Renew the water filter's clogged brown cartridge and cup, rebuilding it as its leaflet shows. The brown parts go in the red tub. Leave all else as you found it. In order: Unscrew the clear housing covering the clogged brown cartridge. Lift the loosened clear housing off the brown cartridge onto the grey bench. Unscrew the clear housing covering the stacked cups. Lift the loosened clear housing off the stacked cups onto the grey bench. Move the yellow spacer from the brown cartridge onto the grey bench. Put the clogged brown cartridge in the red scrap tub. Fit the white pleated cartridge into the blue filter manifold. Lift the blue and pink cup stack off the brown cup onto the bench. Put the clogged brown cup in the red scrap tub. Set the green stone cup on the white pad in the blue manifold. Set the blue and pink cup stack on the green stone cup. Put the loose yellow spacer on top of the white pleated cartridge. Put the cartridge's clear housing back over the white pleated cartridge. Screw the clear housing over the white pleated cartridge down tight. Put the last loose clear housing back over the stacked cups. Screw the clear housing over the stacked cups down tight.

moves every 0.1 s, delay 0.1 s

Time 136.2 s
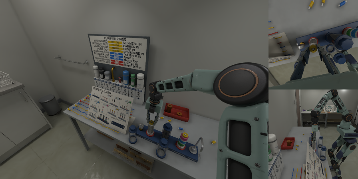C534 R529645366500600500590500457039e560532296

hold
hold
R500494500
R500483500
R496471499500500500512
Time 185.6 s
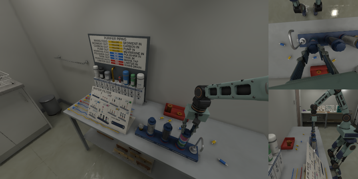C534 R579637342500600500403500525036e576520268

R501500500500534500500
R501500500500546500500
R501500500500553500500
R501500500500555500500
R501500500500555500500
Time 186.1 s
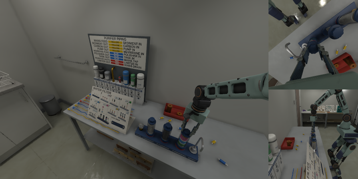C534 R579638342499600500439500579036e571519269

R501500500500555500500
R501500500500555500500
R501500500500554500500
R501500500500555500500
R501500500500555500500
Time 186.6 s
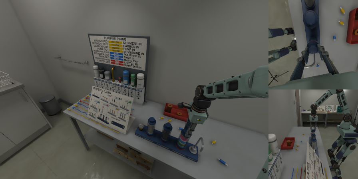C534 R579638342499600500536501593036e565518271

R501500500500555500500
R501500501500555500500
R501500501500555500500
R501500501500555500500
R501500501500555500500
